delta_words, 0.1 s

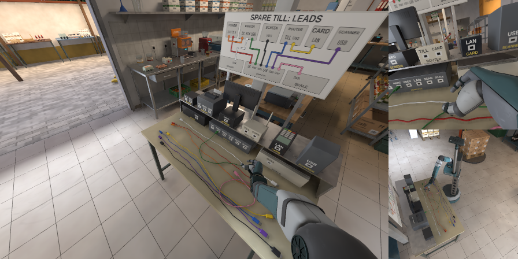R 303 658 435, -34 60 72, 89 -3 45, 18, tips 15 23 125, 15 70 126, 6 43 74. Base. Head 89 42. Camera 766, 0 67 74, 100 0 0

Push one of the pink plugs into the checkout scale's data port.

R left 4 down 11 near 4 tipnear 2 ccw 1 tipright 1 close 1t500500500i500500500m500500500 B500500500
